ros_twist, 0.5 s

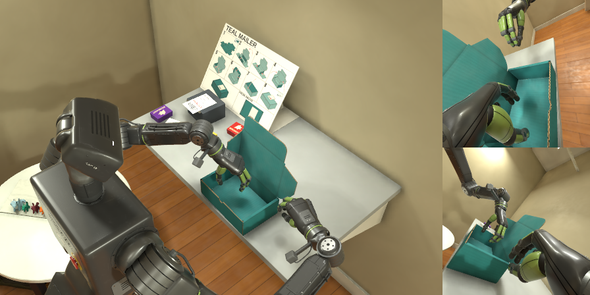R 519 -158 923, 18 67 -72, 19 69 70, 4, tips 15 35 125, 24 55 125, 6 53 126, -10 40 66, -21 39 60. L 491 56 880, -1 2 -100, -58 82 2, 57, tips 15 -10 125, 24 -83 125, 6 -83 125, -10 -40 66, -21 -39 60. Base. Camera -168 -710 2047, 45 55 -70, 77 -64 -1

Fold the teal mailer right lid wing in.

right_twist: {linear: {x: 0.100, y: -0.023, z: 0.009}, angular: {x: 0.08, y: -0.03, z: 0.03}}
right_gripper: {position: 0.000}
right_thumb: {thumb_x: 0.000, thumb_y: 0.020, thumb_z: -0.004}
right_index: {index_x: -0.002, index_y: -0.012, index_z: -0.001}
right_middle: {middle_x: 0.000, middle_y: -0.007, middle_z: -0.004}
right_ring: {ring_x: 0.000, ring_y: 0.000, ring_z: -0.002}
right_little: {little_x: 0.000, little_y: 0.000, little_z: 0.000}
left_twist: {linear: {x: 0.013, y: -0.010, z: -0.127}, angular: {x: 0.00, y: 0.00, z: 0.00}}
left_gripper: {position: 0.057}
left_thumb: {thumb_x: 0.000, thumb_y: 0.000, thumb_z: 0.000}
left_index: {index_x: 0.000, index_y: 0.000, index_z: 0.000}
left_middle: {middle_x: 0.000, middle_y: 0.000, middle_z: 0.000}
left_ring: {ring_x: 0.000, ring_y: 0.000, ring_z: 0.000}
left_little: {little_x: 0.000, little_y: 0.000, little_z: 0.000}
cmd_vel: {linear: {x: 0.000, y: 0.000}, angular: {z: 0.000}}
